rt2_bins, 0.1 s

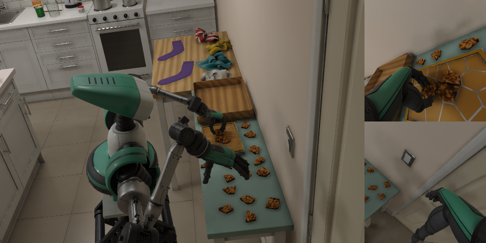R 317 -395 421, 3 -1 -100, 100 0 3, 96, tips 15 -12 123, 21 106 124, 4 106 125, -13 107 122, -28 104 102. L 463 374 43, 2 0 -100, -95 -31 -2, 29, tips 15 -23 124, 24 -67 125, 7 -68 125, -10 -41 61, -21 -40 56. Base. Camera 131 -1295 1229, 8 83 -54, 98 -17 -12

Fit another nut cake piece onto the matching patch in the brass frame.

0 128 128 128 128 128 128 0 128 128 128 128 128 128 128 128 128 128 128 128 128 128 128 128 128 127 128 128 128 216 128 128 128 128 128 128 128 128 128 128 128 128 128 128 128 128 128 128
